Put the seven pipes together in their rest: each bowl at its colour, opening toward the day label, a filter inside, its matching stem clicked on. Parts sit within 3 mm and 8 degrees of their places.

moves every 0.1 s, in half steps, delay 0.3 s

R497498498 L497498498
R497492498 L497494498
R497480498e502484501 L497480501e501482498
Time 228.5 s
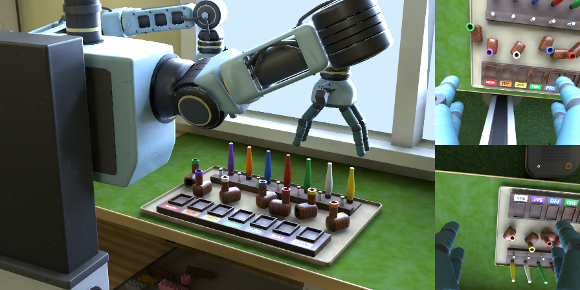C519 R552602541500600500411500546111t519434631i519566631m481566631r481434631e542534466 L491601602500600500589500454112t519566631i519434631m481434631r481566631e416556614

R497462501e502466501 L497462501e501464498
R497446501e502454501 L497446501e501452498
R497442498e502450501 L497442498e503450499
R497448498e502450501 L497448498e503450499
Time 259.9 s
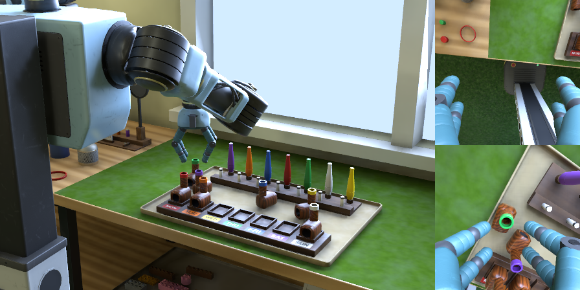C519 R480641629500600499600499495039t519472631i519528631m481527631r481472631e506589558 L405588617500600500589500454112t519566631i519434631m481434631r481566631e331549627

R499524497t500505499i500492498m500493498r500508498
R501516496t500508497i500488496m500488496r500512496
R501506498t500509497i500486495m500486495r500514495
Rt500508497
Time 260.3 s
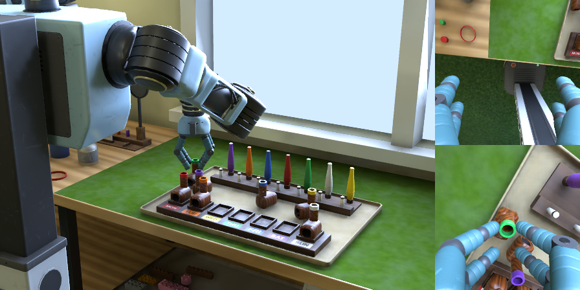C519 R480647630500600500600500497019t519482631i519518631m481518631r481481631e505591557 L405588617500600500589500454112t519566631i519434631m481434631r481566631e331549627

hold
Rm500497499r500503499
hold
R499496497
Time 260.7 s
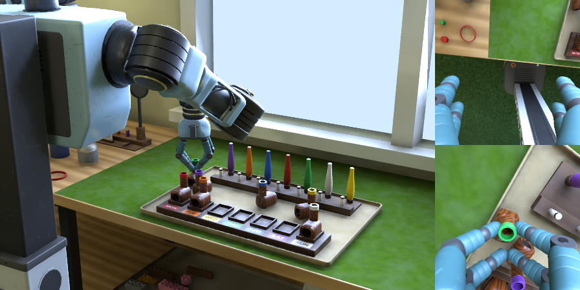C519 R480648630500600500600500497013t519486630i519515630m481506627r481493627e504592557 L405588617500600500589500454112t519566631i519434631m481434631r481566631e331548627

R499486497
R501468496
R505438489
R510410478500502500500
R521396457500504500500
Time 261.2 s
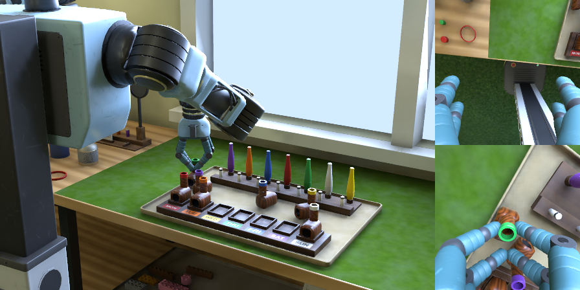C519 R480648630500600500600500497013t519486630i519515630m481506627r481493628e505591557 L405588617500600500589500454112t519566631i519434631m481434631r481566631e331548627

R534396434500506500500e564466465
R548414409498506499500e585452441
R556440389497508501500e594444418
R563472376497508501500e587454397
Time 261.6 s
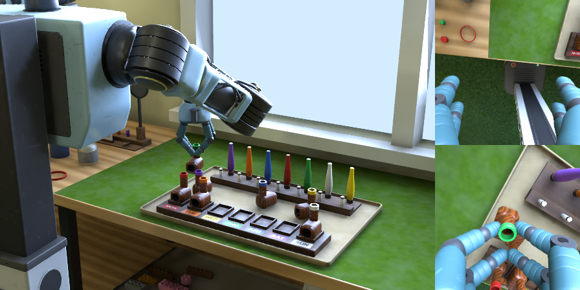C519 R481634627500600501600500496013t519486630i519515630m481506627r481493628e510588555 L405588617500600500589500454112t519566631i519434631m481434631r481566631e331548627

R563496371497510501500
R563518371497508501500
R562532373497508501500
R559548378497508501500
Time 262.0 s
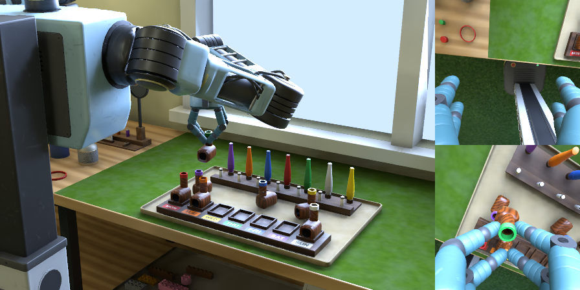C519 R489623613501600502600500492013t519486630i519515630m481506627r481493628e525580542 L405588617500600500589500454112t519566631i519434631m481434631r481566631e331549627

R557556384497510501500
R549560400497508501500
R539558418497506501500
R526548445
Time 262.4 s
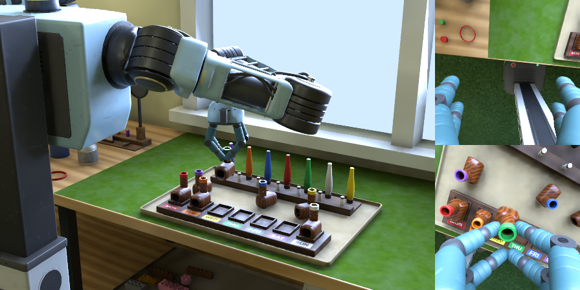C519 R501627588500600502599500487013t519486630i519515630m481506627r481493628e534576519 L406588616500600500589500454112t519566631i519434631m481434631r481566631e331549627

R515536467
R505520484500502500500
hold
hold
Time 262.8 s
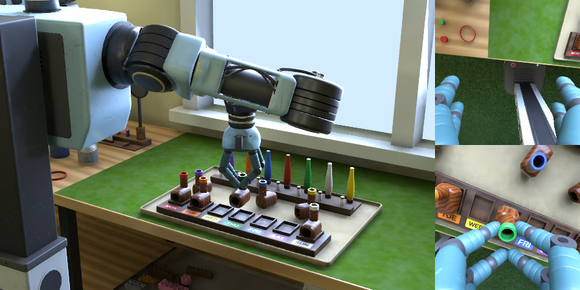C519 R508637574500600501598500483013t519486630i519515630m481506627r481493628e535571502 L406588616500600500589500454112t519566631i519434631m481434631r481566631e332549627

hold
R499502502494504501500
R498504503489508502500
R498510503
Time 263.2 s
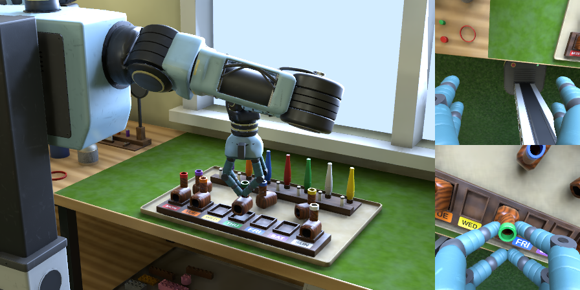C519 R510640572500600500598500482013t519486630i519515630m481506627r481493628e535571501 L406588617500600500589500454112t519566631i519434631m481434631r481566631e332549627

R497512501
R498514499
R497514498
hold
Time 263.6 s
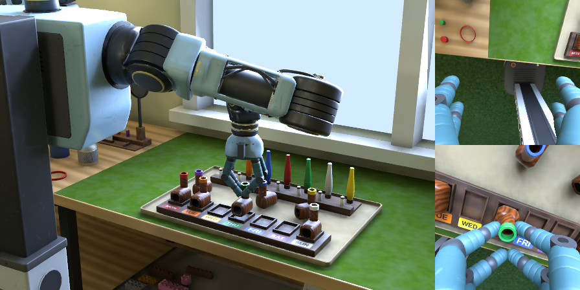C519 R510641572499600497598500479013t519486630i519515630m481506627r481493628e535573503 L406588616500600500589500454112t519566631i519434631m481434631r481566631e332549627

R498504499
hold
hold
hold
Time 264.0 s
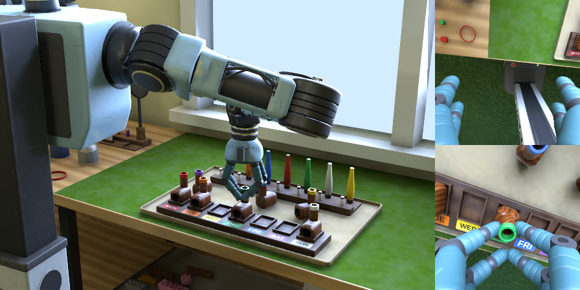C519 R509644572499600495598500478013t519486630i519515630m481506627r481493628e534574504 L406588616500600500589500454112t519566631i519434631m481434631r481566631e332549627

Rt500503499i500494498m500499500r500501500
R498496499t500501500i500501500m500499500r500499500
Rt500498500i500502500m500502500r500498500
R498494499t500496500i500504500m500504500r500496500
R499482497t500489500i500510500m500514501r500488501
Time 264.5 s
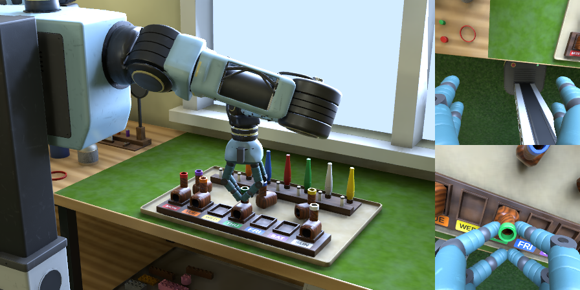C519 R509644572499600496598500478013t519485630i519515631m481506628r481492628e534574504 L406588616500600500589500454112t519566631i519434631m481434631r481566631e332549627

R500464500t500488500i500511500m500517502r500485502
R507438512500506500500t500492500i500508500m500515502r500486502
R514424526500512500500m500510502r500490502
R527444549503522499500
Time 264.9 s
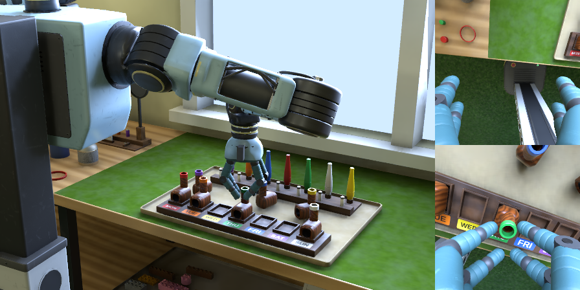C519 R509643572499600495598500478022t519481630i519519631m481510628r481488628e534573504 L406588616500600500589500454112t519566631i519434631m481434631r481566631e332549627

R539480569504528498500m500504501
R544522579507530497500t500500501
R541548575507530497500r500499500
R532552557505524496500
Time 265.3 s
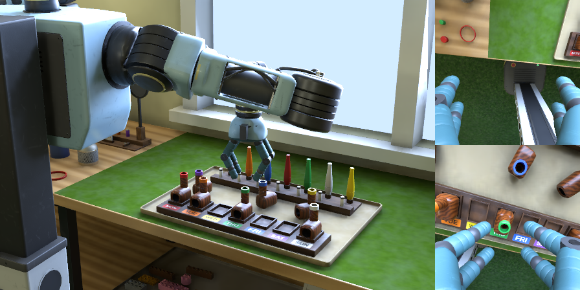C519 R513631578499600497595500470038t519473630i519527631m481526631r481474631e535571506 L406588616500600500589500454112t519566631i519434631m481434631r481566631e332549627

R520542535504516498500
R509524515502508497500
hold
hold
